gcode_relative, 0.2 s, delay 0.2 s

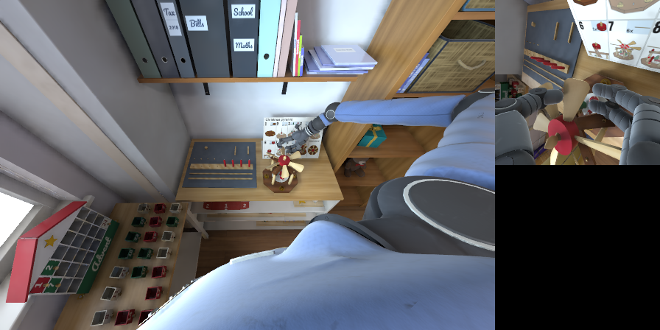R 683 -520 199, 27 54 -80, -12 -81 -58, 43, tips 0 -34 159, 15 33 160, -15 30 161. Base. Head -23 53. Camera 123 -40 976, 55 -23 -80, -39 -92 0

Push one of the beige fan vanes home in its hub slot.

G91 G1 X5.9 Y-5.9 Z8.0 A-2.2 B-0.1 C-0.5 S49.6
